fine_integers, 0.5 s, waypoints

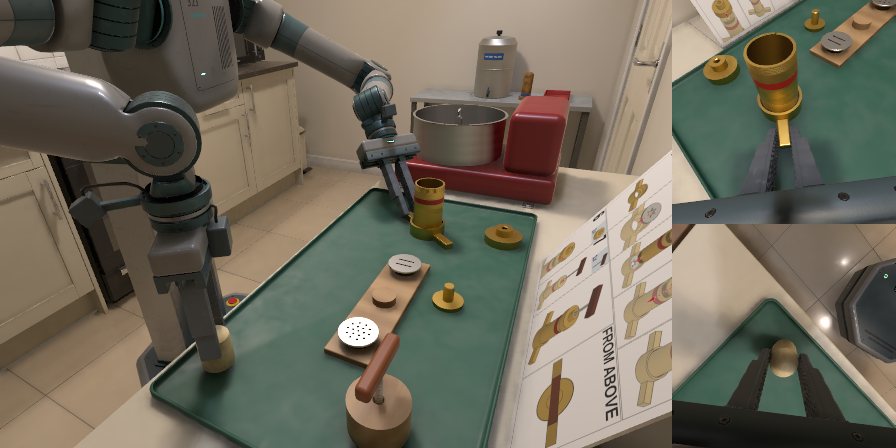R 346 -532 854, 0 0 -100, -38 93 1, 39. L 564 -83 826, 40 -56 -73, -81 -58 0, 18. Base. Camera 598 -867 1210, -22 86 -47, 97 22 -4
34578,-53242,85404,5998,-30810,-76,3901,56407,-8322,82615,23512,-12085,9281,1761,0,0,0

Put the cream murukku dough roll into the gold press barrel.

44642,-38019,92749,14075,-28130,-60,3854,56499,-8298,82604,23569,-12005,9310,0,2,-12,0
